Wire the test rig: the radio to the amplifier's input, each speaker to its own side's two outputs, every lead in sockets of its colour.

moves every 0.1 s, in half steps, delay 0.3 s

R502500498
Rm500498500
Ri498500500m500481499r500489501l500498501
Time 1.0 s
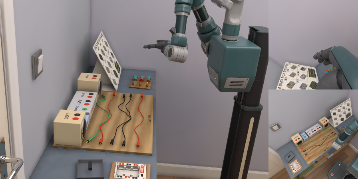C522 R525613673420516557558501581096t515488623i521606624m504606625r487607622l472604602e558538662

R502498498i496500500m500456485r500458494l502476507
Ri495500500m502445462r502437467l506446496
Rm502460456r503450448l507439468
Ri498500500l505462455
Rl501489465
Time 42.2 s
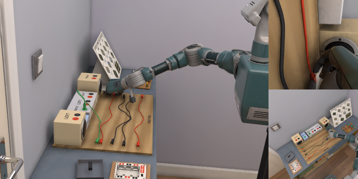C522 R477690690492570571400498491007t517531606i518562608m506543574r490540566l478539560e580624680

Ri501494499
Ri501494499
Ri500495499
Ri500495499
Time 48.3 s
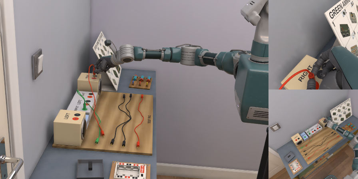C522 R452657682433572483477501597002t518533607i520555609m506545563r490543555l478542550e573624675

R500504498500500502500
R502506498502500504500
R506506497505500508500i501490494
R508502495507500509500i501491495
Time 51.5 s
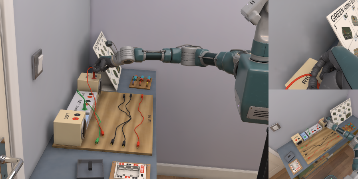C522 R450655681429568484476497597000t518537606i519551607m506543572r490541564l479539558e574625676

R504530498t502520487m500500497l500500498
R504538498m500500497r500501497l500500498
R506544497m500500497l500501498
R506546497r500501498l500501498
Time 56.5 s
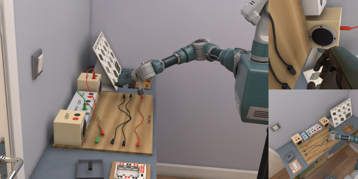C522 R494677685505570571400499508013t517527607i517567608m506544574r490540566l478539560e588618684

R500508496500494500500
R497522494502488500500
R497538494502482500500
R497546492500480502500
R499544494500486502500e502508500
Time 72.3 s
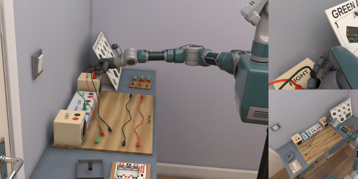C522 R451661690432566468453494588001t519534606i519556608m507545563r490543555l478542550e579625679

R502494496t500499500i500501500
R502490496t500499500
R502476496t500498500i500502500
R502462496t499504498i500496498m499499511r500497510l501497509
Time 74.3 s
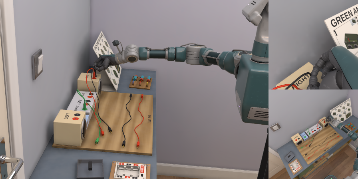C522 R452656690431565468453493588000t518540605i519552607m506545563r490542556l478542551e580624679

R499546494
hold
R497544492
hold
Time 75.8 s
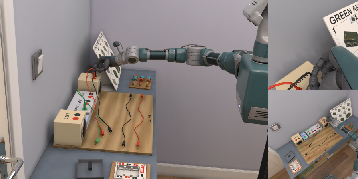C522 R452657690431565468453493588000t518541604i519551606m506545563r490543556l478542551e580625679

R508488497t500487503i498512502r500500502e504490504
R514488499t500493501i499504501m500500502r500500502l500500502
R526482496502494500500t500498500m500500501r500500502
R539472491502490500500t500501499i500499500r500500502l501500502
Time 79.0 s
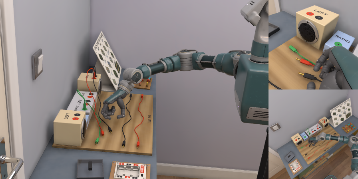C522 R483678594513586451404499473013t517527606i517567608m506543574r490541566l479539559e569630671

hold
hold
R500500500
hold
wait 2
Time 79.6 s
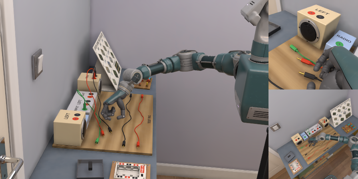C522 R483679594513586451404499473013t517527606i517567608m506543574r490541566l479539559e569630671

R495510492502500500500
R489520487502498500500
R482534482
R480540480500498500500
R489540485e484516479
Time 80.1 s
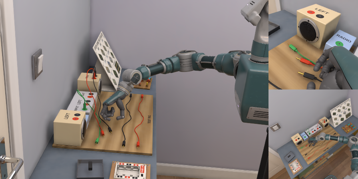C522 R482681594513587452404499472013t517527606i517567608m506543574r490541566l479539559e568631669

R495532494
R502520498
R502514498
R502508498
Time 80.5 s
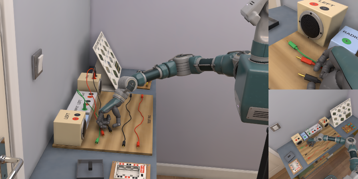C522 R479688591514587452404500471013t517527606i517567608m506543574r490541566l479539559e565634666

hold
hold
R502502498t500505500i501495500
R502500498
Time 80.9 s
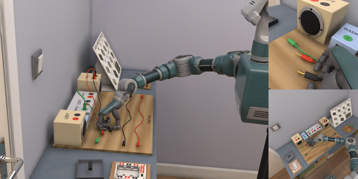C522 R479690591514587452404499471013t517526606i517566608m507543574r490541566l479539559e565635665

Ri501495500
R504500498t500503500i500495500
Ri500495500
Rt500502500i501495499
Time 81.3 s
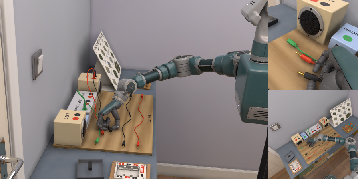C522 R478690591514587452404499471008t518530606i518563608m507543574r490541566l479539559e565635665

Rt500503500i501494499
Rt500503500i501494499
Rt500499500i500499500
Rt500502499i500497498
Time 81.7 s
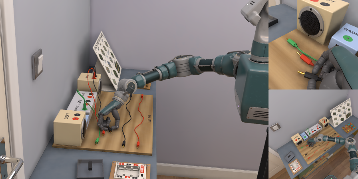C522 R478690591514587452404499471003t518533606i519559608m507543574r490541566l479539559e565635665

Rt500506497i501494496m500500497r500500498l500500498
R502496498t501510496i502491495r500500497
R502490500t501510495i502490494m500500497l501500497
R504476502504498504500t501508496i501491495m500500497r500500497
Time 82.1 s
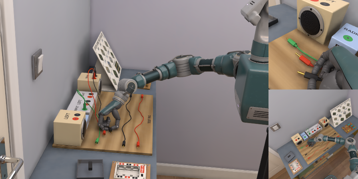C522 R479690591514587452404499471002t518533606i519557608m507543574r490541566l479539559e565635665

R507462507509496507500t501505498i501494498m500500497r500500497l501501498
R509446515515492511500t501504498i501495498m500500497l500500498
R510438525520490516500m500500497r500500497l500500498
R513438537524488520500m500500497l500500498
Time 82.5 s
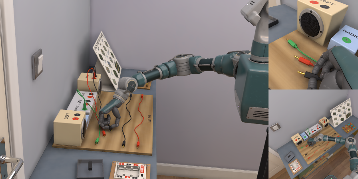C522 R479688592513588454404499470000t517535606i519556607m507543569r490541562l479539556e565634666

R514444547526486522500m500500497r500501497l500501498
R513450555528486522500e527460530
R509458561528486522500t500504498m500501498l500501498
R508464566528484522500r499501499
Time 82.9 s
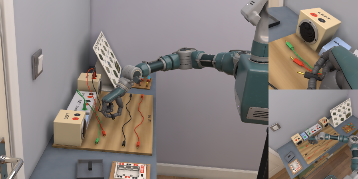C522 R481676599505595468407492463001t518534606i519556608m507543566r490540559l479540553e568627671

R506468568528484522500
R504472568528486522500
R500476568528486522500m500501499r500501499l500501499
R496480569528486522500
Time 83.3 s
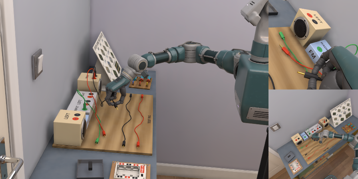C522 R482668613492599487414486451001t518534606i519556608m507544563r490542557l478541551e574620677

R490484569528486522500
R484488570528486522500
R480490568528484522500
R474492565528484524500e515496507
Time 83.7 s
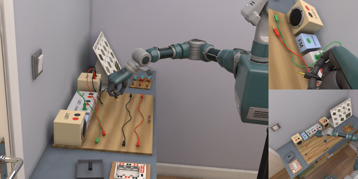C522 R481664628476597505421484440002t518534606i519556608m507545562r490543556l478542551e581618681

R467494563528486524500e506494503
R459498556528486522500
R452502550528486522500
R444506543528486524500
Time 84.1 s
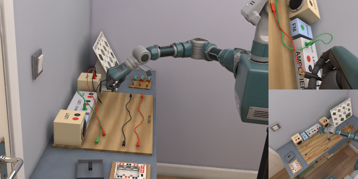C522 R475662643460589520431485429002t518534606i519556608m507545562r490543556l478542550e586617683

R441510537528486524500
R438514530528484522500t500505498i501494497
R438514526528486522500t500504498i501495497
R444516521524488520500
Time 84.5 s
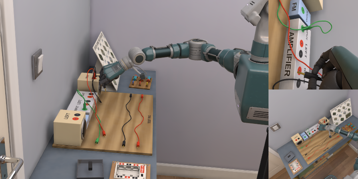C522 R463662654444576532440489421002t518534606i519556608m507545562r490543556l478542550e583618682

R455514516519490514500t501505498i501494497
R471510511511494509500t501504498i501495497
R484504503507496505500t501505498
R496500500
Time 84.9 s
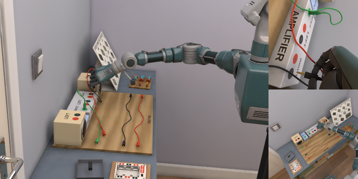C522 R450665660431561539449496414002t517534606i519556608m507545562r490543556l478542550e576622677

hold
hold
hold
hold
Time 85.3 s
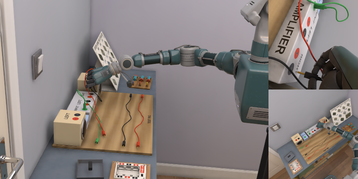C522 R447666662428558539451498413002t518534606i519556608m507545562r490543556l478542550e573624675

hold
R504496496
hold
hold
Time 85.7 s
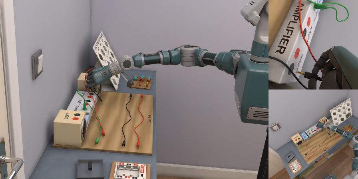C522 R447666662428558539451498413002t518534606i519556608m507545562r490543556l478542550e573625675

R504498496
hold
R504500496
R507506493500500502500
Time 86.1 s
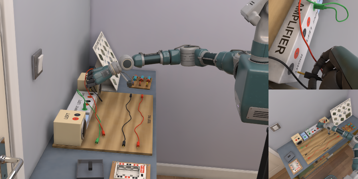C522 R447666662428557539451498413002t518534606i519556608m507545562r490543556l478542550e573624675

R509514491
R509514491
R505510493
R502506498
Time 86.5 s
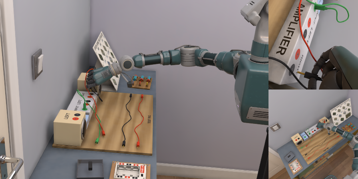C522 R448667661428557539451498413002t518534606i519556608m507545562r490543556l478542550e573625675

R500504498
R500504498
R500504496500500502500
R504504496501500506500
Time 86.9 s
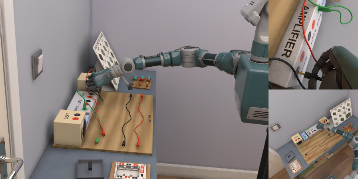C522 R448670661428557539451498413002t518534606i519556608m507545562r490543556l478542550e574626675

R508502495501502512500
R510504495504502520500
R511504493504500524500
R509502493504500518500i501494498e516518505
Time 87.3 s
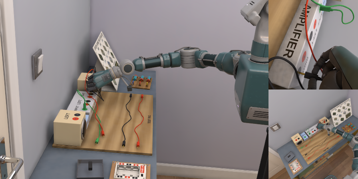C522 R448671661426555540451497413002t517534606i519556608m507545562r490543556l478542550e574627675

Rt501507497i501493497e508508501
R503500494500500502500t501508497i501492496
Rt501505498i501494497
hold
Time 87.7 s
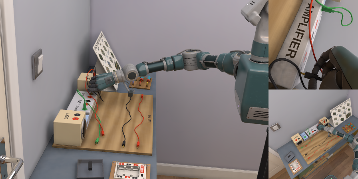C522 R449671661420544541451492413001t517534606i519556608m507545562r490543556l478542550e577630677

Rt502507497i502492496m500500501l500500501
R504504496t502512494i502488493m500499501r500500501
R504508496t502517490i503484489
R506512495t503519489i502482488
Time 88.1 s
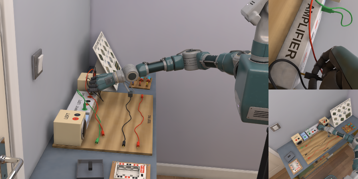C522 R449671661420544541451492413001t517534606i519556608m507545562r490543556l478542551e577630677

R506514497t504521487i501480486r500500499
R506514495m500501499
R506518495
R508524495
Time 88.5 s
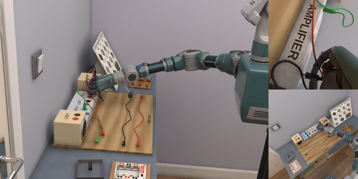C522 R449673661420544541451492413000t515535606i519556608m507544563r490543557l478542551e577631676

R508530495
hold
hold
R506518495
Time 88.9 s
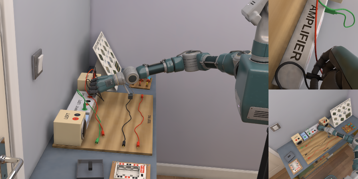C522 R449673661420543541451491413000t514536605i519556608m507545562r490543556l478542551e577631676

Rt506521487i505479484r500501500l501500499
hold
R506512495t506521488i505479485
R504504496t505515491i503485489m500499503r500499502l500499501
R502496496t504505498i501496496m500499506r500499504l501498505
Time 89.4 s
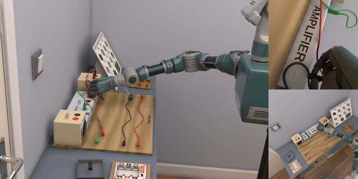C522 R449675661420543541451491413000t514536605i518556609m507545562r490543556l478542551e577632676

R500492496t503497502i499505499m500498508r500496507l500499506
R501486494t503496502i499506499m500500506r500498507l501498507
R499468494t503496501i499506500m500500503r500499505
R500452496t501500500i500498501m500500504r500500503
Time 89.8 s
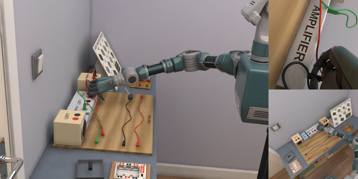C522 R449675661420544541451492413000t515535605i519557608m507544567r490542559l479540554e577631676

R502454498t500501499i501496500l500500501
R504470496i501495500r500500501
R504486496i501494500
R502494496
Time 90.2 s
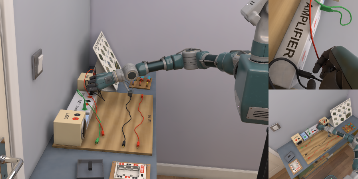C522 R448668661420544541451492413005t518532607i518560608m507544573r490540565l479539559e577629677

R504502496i500495500
R504504496i501495499
R506506495i501495498
R505508493t500501500i500499499
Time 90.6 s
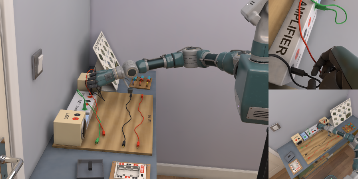C522 R448666661420544541451492413001t518533606i519554608m507544574r490540566l479539560e577627677

R505514493t500507498i500495497m500500499r500500499l500500499
R506518495t501515493i502489492m500500497r500500497l500500497
R508522495t502515492i503487491l501500497
R510530495t502515491i503486490m500500497r500500497
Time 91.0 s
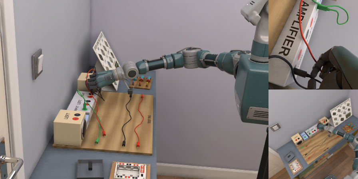C522 R448668661420544541451492413000t518533606i520550607m507544574r490540566l479539560e577628677

R512538495t502513493i503487492m500500497r500500497l501501498
R512546495t501510495i502489494m500500497l500500498
R512554497t501507496i502492495m500500497r500501498l500501498
R512556499i502491494
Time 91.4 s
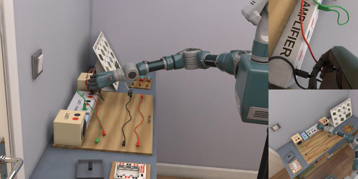C522 R448668661419543541451491413000t518537606i520550607m507544571r490540563l479539557e577629677

Rt505508496i502490493
Rt505509496i502489493
hold
Rt505510495i502488492r499501500
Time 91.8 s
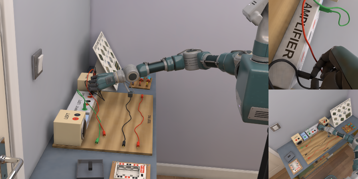C522 R449669661419542541451490413000t513537605i519551608m507544567r490541560l479540554e577630676

R510550499
R506530499t506511494i503487491r500501499
R502510500
R500496500t505506497i501493494m500500501r500500501l500500501
R500486500t504497501i499506499m500499503r500499504l500499503
R504484498t503491502i498514500m499500506r500499505l500499504
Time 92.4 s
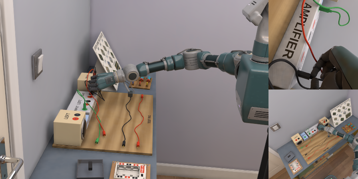C522 R449669661420543541451491413000t513537605i519551608m507544567r490541560l479540554e577629677

R507486493t501490503i494515500m499500506r500499505l500499504
R511490489t500490502r500500502l500500502
R515492489500500500500t500497500i498504500r500500501
R527486484496502496500l501500501
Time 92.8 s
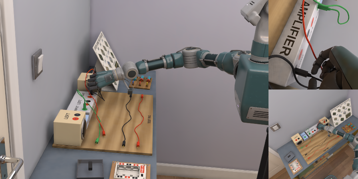C522 R448667662420544541451492413008t517530607i519563608m506543573r490540565l478539558e577627677

R538478477489506493500t500501499i500499500
R549470469483508489500
R557466467477512486500
R563464460472514482500
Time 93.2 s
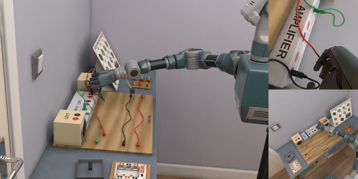C522 R452666660421547541450491414013t517527607i517567608m506543574r490540566l479539559e580629678

R562466456470514479500
R558466453468514479500
R554470447468514479500
R551474441468514479500
